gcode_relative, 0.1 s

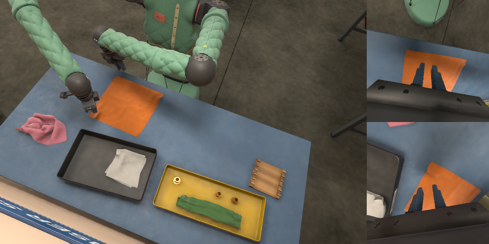R 758 -124 122, -8 -1 -100, -75 -65 6, 24. L 489 -123 112, -5 26 -96, 4 97 26, 18. Base. Camera 1150 373 1089, -45 -8 -89, -35 93 9

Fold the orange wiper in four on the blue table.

T1 G91 G1 X-0.5 Y5.1 Z0.0 A0.3 B-0.3 C3.5 S24.0
T2 G91 G1 X0.4 Y7.7 Z-0.2 A-1.1 B-0.2 C-0.2 S17.9
